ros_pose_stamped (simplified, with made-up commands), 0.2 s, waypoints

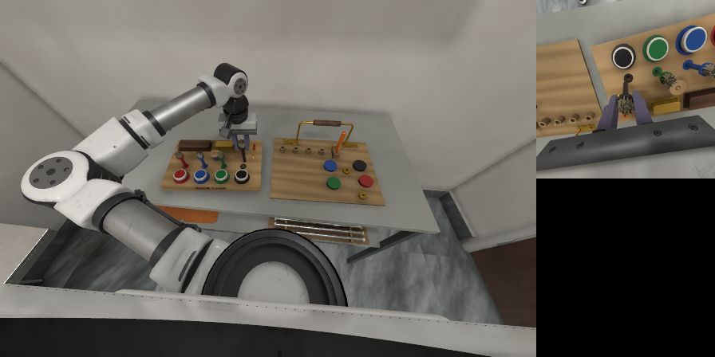R 673 125 145, 0 0 -100, -6 100 0, 25. Base. Head 4 56. Camera 241 5 597, 56 4 -83, 7 -100 0
pose: {position: {x: 0.6730, y: 0.1246, z: 0.1452}, orientation: {x: 0.030, y: -1.000, z: 0.001, w: 0.002}}
gripper: {position: 0.0248}
base: {forward: 0.0000, left: 0.0000, turn_left: 0.000}
head: {pan: 0.068, tilt: 0.977}

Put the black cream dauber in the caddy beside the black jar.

pose: {position: {x: 0.6685, y: 0.1323, z: 0.1322}, orientation: {x: 0.030, y: -1.000, z: 0.000, w: 0.003}}
gripper: {position: 0.0208}
base: {forward: -0.0001, left: -0.0001, turn_left: 0.000}
